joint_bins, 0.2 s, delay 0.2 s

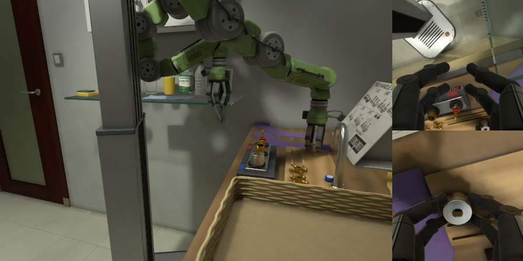R joints -23 41 12 24 153 92 -57, 596 19 35, 0 0 -100, -62 -79 0, 29, tips 18 -22 147, 18 23 147, -18 25 147, -18 -22 147. L joints -10 -59 55 123 75 -165 -50, 244 170 190, 0 0 -100, 70 71 0, 24, tips 18 20 147, 18 -20 147, -18 -20 147, -18 20 147. Torso joints 840. Base. Camera 63 -847 345, 8 96 -26, 100 -9 -1

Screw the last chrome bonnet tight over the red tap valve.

128 128 128 128 128 128 128 15 128 132 125 128 120 124 128 126 125 128 136 124 128 128 128 128 128 128 128 49 128 128 128 128 128 128 128 128 128 128 128 128 128 128 128 128
